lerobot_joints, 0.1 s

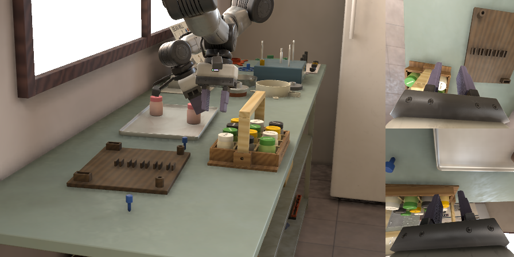R joints 4 14 -73 84 23 -94 34, 118 -57 100, -36 -26 -90, 57 -82 1, 34. L joints -32 32 -64 113 -17 -90 -1, -56 172 170, -9 30 -95, 96 28 -1, 34. Torso joints 674. Base. Camera -807 1523 539, 50 -83 -27, -85 -52 2
{"right_j1.pos": 4.3, "right_j2.pos": 13.8, "right_j3.pos": -73.2, "right_j4.pos": 84.3, "right_j5.pos": 23.3, "right_j6.pos": -94.1, "right_j7.pos": 34.3, "right_grip.pos": 37, "left_j1.pos": -31.8, "left_j2.pos": 32.1, "left_j3.pos": -63.6, "left_j4.pos": 112.9, "left_j5.pos": -16.7, "left_j6.pos": -90.3, "left_j7.pos": -1.3, "left_grip.pos": 36, "t1.pos": 674.3, "forward.pos": 0.0, "left.pos": 0.0, "turn_left.pos": 0.0}

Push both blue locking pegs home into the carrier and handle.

{"right_j1.pos": 3.6, "right_j2.pos": 10.3, "right_j3.pos": -69.6, "right_j4.pos": 80.1, "right_j5.pos": 26.5, "right_j6.pos": -96.0, "right_j7.pos": 37.9, "right_grip.pos": 37, "left_j1.pos": -31.8, "left_j2.pos": 36.2, "left_j3.pos": -60.8, "left_j4.pos": 111.3, "left_j5.pos": -14.0, "left_j6.pos": -90.7, "left_j7.pos": -1.7, "left_grip.pos": 36, "t1.pos": 674.2, "forward.pos": 0.0, "left.pos": 0.1, "turn_left.pos": 0.0}
